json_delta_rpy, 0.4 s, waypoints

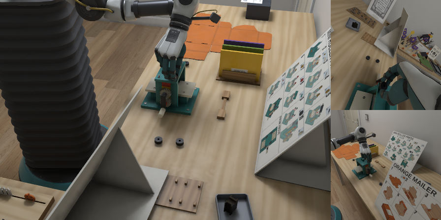R 530 -403 135, 0 0 -100, -47 -88 0, 15, tips 14 30 124, 23 61 125, 6 59 125, -10 43 56, -22 42 51. Base. Camera 523 -1340 720, -2 79 -61, 100 1 -1

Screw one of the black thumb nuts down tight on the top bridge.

{"arm": {"position": {"x": 2.4, "y": 0.3, "z": 3.6}, "rotation": {"roll": 0.0, "pitch": 0.0, "yaw": 0.2}, "grip": 0.22, "thumb": {"thumb_x": -0.5, "thumb_y": -4.5, "thumb_z": 0.3}, "index": {"index_x": 1.2, "index_y": 3.6, "index_z": 0.3}, "middle": {"middle_x": 0.0, "middle_y": 4.0, "middle_z": 0.5}, "ring": {"ring_x": 0.0, "ring_y": -1.0, "ring_z": 0.0}, "little": {"little_x": 0.4, "little_y": 0.0, "little_z": 0.1}}, "base": {"forward": 0.2, "left": -0.2, "turn_left": 0.0}}
